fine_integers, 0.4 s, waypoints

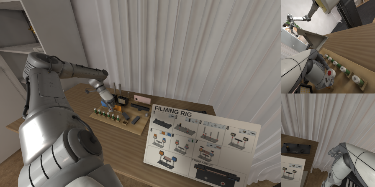R 649 -147 321, -10 28 -95, 98 21 -4, 104, tips 9 -10 133, 25 112 135, 7 113 135, -11 113 131. L 374 658 57, 12 -6 -99, -5 100 -7, 14, tips 15 -29 134, 16 -70 135, 7 -48 68, -11 -47 60. Base. Head 46 33. Camera 121 71 588, 58 61 -55, 72 -69 0
64881,-14704,32087,-18093,-22357,-2284,10370,876,-998,13307,2489,11226,13492,652,11268,13534,-1137,11309,13134,37426,65783,5734,-881,30183,-1029,1445,1498,-2873,13403,1634,-7029,13545,704,-4848,6776,-1065,-4682,6042,0,0,0,8092,5718

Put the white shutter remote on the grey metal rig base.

64906,-14674,32080,-18092,-22359,-2286,10370,877,-993,13308,2491,11222,13493,654,11266,13535,-1140,11305,13136,37432,65782,6993,-882,30189,-1044,0,1586,-4499,13003,1834,-5507,13032,700,-4800,6819,-1063,-4609,6076,2,3,3,8087,5717
